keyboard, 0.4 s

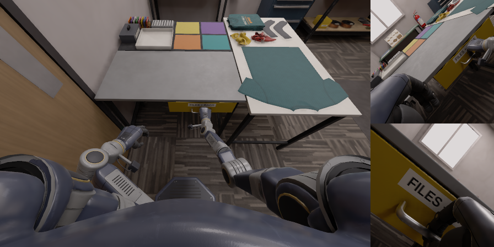R 117 776 536, 1 82 57, 0 -57 82, 0, tips 16 42 123, 22 50 124, 8 48 123, -10 42 56, -22 42 51. L -191 538 226, 9 97 24, -34 26 -91, 27, tips 15 -26 124, 23 -68 126, 6 -68 126, -10 -40 66, -22 -39 60. Base. Head 0 60. Camera 1430, 0 87 50, 100 0 0

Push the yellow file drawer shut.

R> a1 r2 s1 thumb -3 -30 13 index 3 14 5 middle 3 11 6
